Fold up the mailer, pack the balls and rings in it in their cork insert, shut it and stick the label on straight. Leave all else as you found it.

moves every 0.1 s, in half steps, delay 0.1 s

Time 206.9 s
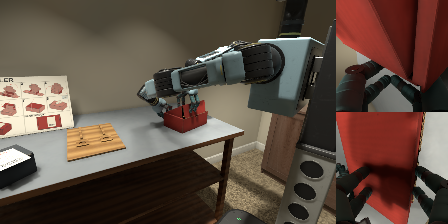C518 R529567479490599510569515429066t519460631i519542631m481541631r481460631e600492507 L504584499557567549449575457000t518507630i519494630m481492630r481505630e502525405

R509514492
R509514492497500497500t500504500 Lm500503499
R509512492487500487500t500503500i500498500m500496500r500505500
R508512494481500481500t500501500i500500501m500498500r500503500
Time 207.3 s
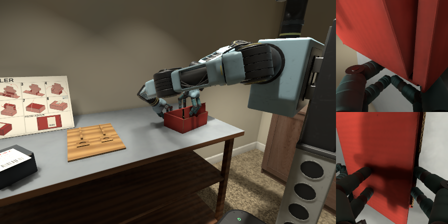C518 R530570478487598513568519429061t519461630i519538631m481538631r481461631e600491507 L504584499557567549449575457000t518507630i519494630m481492630r481505630e502525405

R506512494479500480500i500501500m500499500r500502500
R506512496479500480500t500500501i500502500m500501500r500502500
R506510496479500480500t500503501i500499500m500498500r500504500
R505510497481500481500i500499500
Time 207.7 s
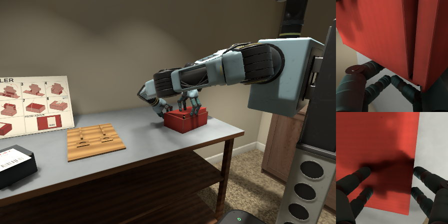C518 R531571477498600502569503428063t519460631i519540631m481538631r481460631e599495507 L504584499557567549449575457000t518507630i519494630m481492630r481505630e502525405

R503508499484500484500t500501500i500499500m500500501r500501500
R503506499489500490500m500501500
Rt500499500i500501500m500503500r500497500
hold
